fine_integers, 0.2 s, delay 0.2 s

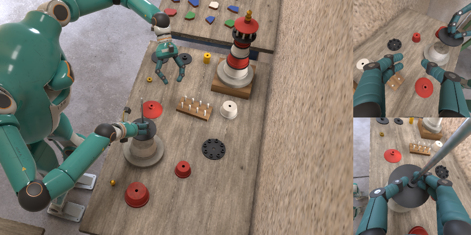R 461 -36 193, 33 68 -65, 94 -17 30, 12, tips 0 -15 144, 12 10 144, -12 18 147. L 528 182 240, 38 -67 -64, -87 -49 0, 37, tips 0 28 145, 12 -27 147, -12 -26 147. Base. Camera 730 -881 1504, -9 57 -82, 97 22 4
46057,-3567,19274,-18929,-18057,-11222,1237,0,-1547,14439,1152,1045,14447,-1151,1756,14655,52784,18175,24033,21713,-12654,10201,3721,0,2782,14545,1151,-2653,14653,-1151,-2645,14677,0,0,0

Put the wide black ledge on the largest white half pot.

46059,-3597,12237,-18953,-18052,-11242,2,0,-943,14223,1152,1063,14442,-1152,841,14359,52782,18175,24015,21708,-12650,10201,3732,0,2780,14551,1151,-2632,14713,-1152,-2659,14671,5,-4,2
